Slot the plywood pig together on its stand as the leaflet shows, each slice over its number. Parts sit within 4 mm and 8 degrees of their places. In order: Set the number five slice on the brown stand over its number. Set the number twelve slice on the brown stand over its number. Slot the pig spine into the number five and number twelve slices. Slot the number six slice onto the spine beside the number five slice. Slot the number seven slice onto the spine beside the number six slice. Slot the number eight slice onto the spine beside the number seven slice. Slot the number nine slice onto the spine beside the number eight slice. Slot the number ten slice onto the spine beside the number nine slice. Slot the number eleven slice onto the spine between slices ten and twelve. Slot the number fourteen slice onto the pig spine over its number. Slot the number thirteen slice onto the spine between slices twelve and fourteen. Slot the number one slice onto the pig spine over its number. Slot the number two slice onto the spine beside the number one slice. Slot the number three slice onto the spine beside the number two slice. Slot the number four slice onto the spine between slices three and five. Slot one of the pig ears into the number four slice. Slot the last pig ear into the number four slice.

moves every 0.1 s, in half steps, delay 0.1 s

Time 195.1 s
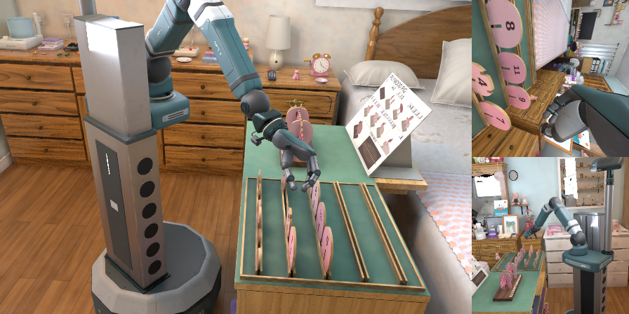C529 R545623440497563422600500496008t515535624i522559625m504559625e474529529

R495546493500502500500
R495572491
R495584491500502500500i500502500m500502500
R495578493
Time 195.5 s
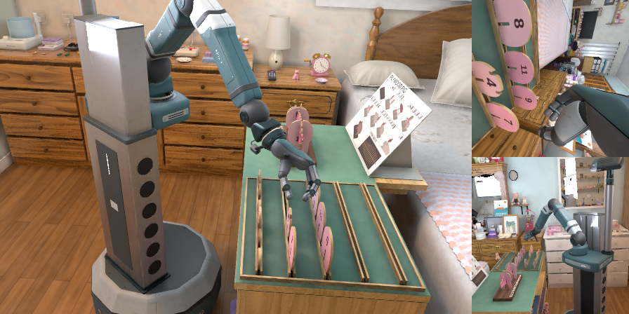C529 R544631439496563422600500495023t515528624i521566625m504566625e476533525

R498560496
R498532499
hold
hold
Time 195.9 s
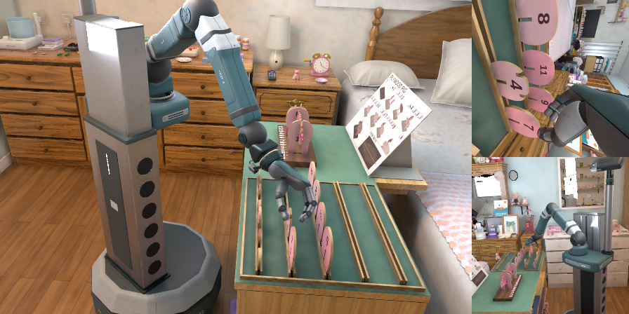C529 R544644438496563422600500495024t515527624i521566625m504567625e480540520

hold
hold
hold
R502500501
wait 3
R499520502501500498500t500504500i500495500m500495500
R499538502503502500500
